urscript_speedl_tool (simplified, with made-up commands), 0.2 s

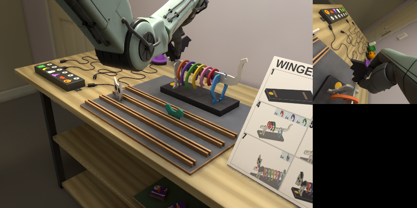R 64 301 1033, 21 93 29, -58 -12 81, 0, tips 19 48 149, 22 67 150, 8 54 76, -13 52 67. Base. Camera 464, 0 44 90, 100 1 0

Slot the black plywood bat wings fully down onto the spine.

speedl(in_tool([0.015, -0.004, 0.049, 0.00, 0.00, 0.00]), a=5)
rq_move(255)
set_thumb([0.000, 0.000, 0.000])
set_index([0.000, 0.000, 0.000])
set_middle([0.000, 0.000, 0.000])
set_ring([0.000, 0.000, 0.000])
set_base([0.000, 0.000, 0.00])
